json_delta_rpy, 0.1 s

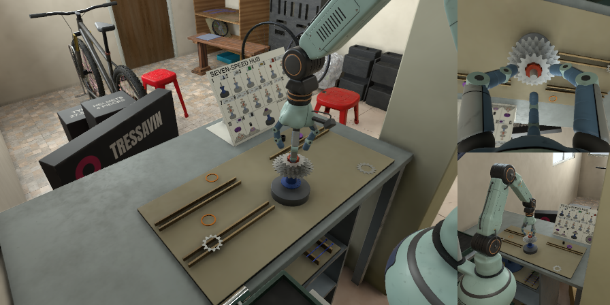R 434 4 996, 1 0 -100, 35 94 1, 61, tips 0 -38 146, 33 19 146, -34 20 146. Base. Camera -4 570 1490, 65 -50 -58, -63 -77 -4

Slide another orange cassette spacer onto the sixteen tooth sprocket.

{"arm": {"position": {"x": 0.1, "y": 0.0, "z": 5.2}}}
